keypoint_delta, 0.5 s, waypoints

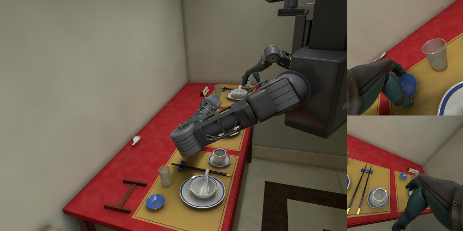R 411 497 1321, 0 100 0, -61 0 80, 96, tips 15 -12 123, 21 106 124, 4 106 125, -13 107 122. L 46 657 1090, 1 100 0, 93 -1 -37, 58, tips 15 -11 124, 24 -85 126, 6 -83 125, -10 -43 56. Base. Camera 1435, -5 44 90, 99 11 0

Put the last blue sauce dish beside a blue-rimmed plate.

R500500500t500500500 L500490500521500492478500510t500513500i500488500m500487500r500501504 B500500500
